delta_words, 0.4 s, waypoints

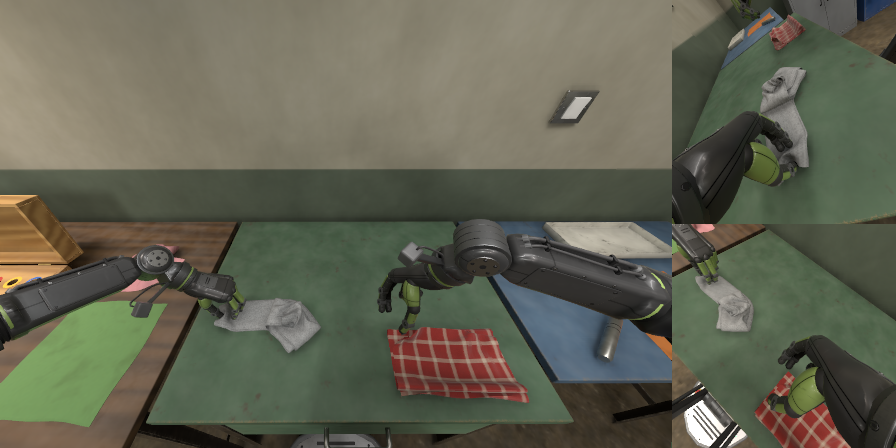R 119 441 221, -21 87 -45, -32 37 87, 48, tips 15 15 124, 24 78 126, 7 78 125, -10 40 66, -22 39 59. L -291 577 297, 3 100 -8, -99 2 -13, 22, tips 15 -27 125, 24 -63 126, 7 -65 125, -10 -40 66, -22 -39 60. Base. Head 0 41. Camera 1412, 0 66 75, 100 0 0

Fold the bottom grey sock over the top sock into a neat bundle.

R right 0 close 1t500500500i500500500m500500500r500500500l501500500 L right 5 down 3 near 1 tipaway 0 close 18t500490500i500510500m500507501r500500500l500500500 B500500500
